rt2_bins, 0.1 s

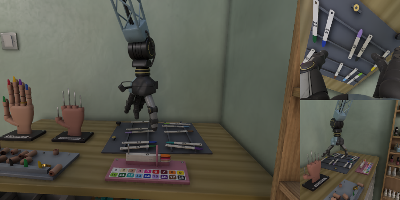R 569 -504 75, 2 -4 -100, 95 30 1, 133, tips 0 -80 176, 30 124 158, 0 77 178, -30 123 158. Base. Camera -134 -397 284, 97 -18 -18, -18 -98 0

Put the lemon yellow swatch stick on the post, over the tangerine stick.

0 143 126 127 127 128 169 31 128 128 128 128 128 128 128 128 128 128 128 128 128 128 128
